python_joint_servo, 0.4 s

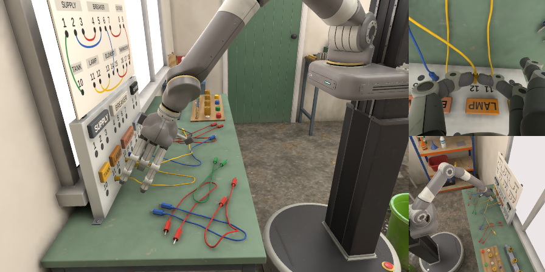R joints -33 56 -18 87 -5 12 -61, 774 209 74, 51 -3 -86, 6 100 0, 5, tips 0 -18 160, 30 92 177, 0 11 161, -30 92 178. Torso joints 820. Camera 623 925 479, -5 -91 -41, -100 7 -4
arm.servo_j([-0.578, 0.983, -0.308, 1.524, -0.080, 0.208, -1.069])
arm.gripper.move(0.005)
arm.move_thumb(0.000, -0.018, 0.160)
arm.move_index(0.030, 0.092, 0.177)
arm.move_middle(0.000, 0.011, 0.161)
arm.move_ring(-0.030, 0.092, 0.178)
torso.move(0.820)

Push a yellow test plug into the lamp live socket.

arm.servo_j([-0.537, 1.051, -0.285, 1.438, -0.086, 0.212, -1.078])
arm.gripper.move(0.000)
arm.move_thumb(0.000, 0.002, 0.146)
arm.move_index(0.030, 0.093, 0.177)
arm.move_middle(0.000, -0.017, 0.141)
arm.move_ring(-0.030, 0.094, 0.177)
